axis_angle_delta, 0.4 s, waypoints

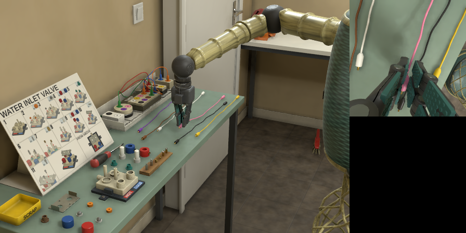R 746 -105 56, 2 -6 -100, -100 -4 -2, 10. Base. Camera -23 1583 906, 39 -82 -41, -90 -43 0

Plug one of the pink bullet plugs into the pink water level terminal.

position: 5.3 -1.1 3.3; rotation: -0.68 -0.25 0.69 27.2; gripper: 0.0
base: 0.0 0.0 0.0
